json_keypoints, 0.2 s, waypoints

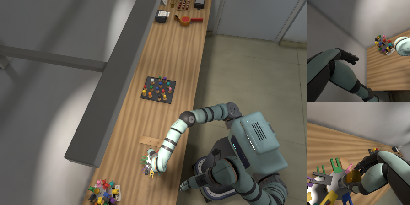R 609 -141 261, 0 0 -100, 10 -100 0, 26, tips 13 19 104, 18 58 105, 4 57 105. L 487 114 640, 0 0 -100, -100 0 0, 81, tips 13 10 103, 18 -89 104, 3 -90 105. Base. Camera 626 193 1498, -10 -49 -87, -95 30 -6
{"right": {"points": [609.0, -140.0, 380.6, 607.0, -117.6, 260.5, 611.5, -163.4, 260.7], "thumb": [12.5, 19.1, 104.5], "index": [18.3, 58.1, 105.2], "middle": [3.5, 57.3, 104.9]}, "left": {"points": [487.1, 113.7, 760.4, 436.8, 113.6, 640.4, 537.4, 113.6, 640.5], "thumb": [12.7, 10.3, 103.3], "index": [17.8, -89.0, 104.3], "middle": [3.4, -89.5, 105.2]}, "base": [0.0, 0.0, 0.000]}

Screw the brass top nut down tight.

{"right": {"points": [609.5, -141.7, 380.1, 603.2, -118.4, 260.1, 614.3, -164.9, 260.1], "thumb": [12.5, 18.2, 104.5], "index": [18.1, 58.8, 105.2], "middle": [3.6, 58.2, 104.8]}, "left": {"points": [486.7, 113.1, 760.6, 436.4, 113.0, 640.6, 537.0, 113.0, 640.7]}}
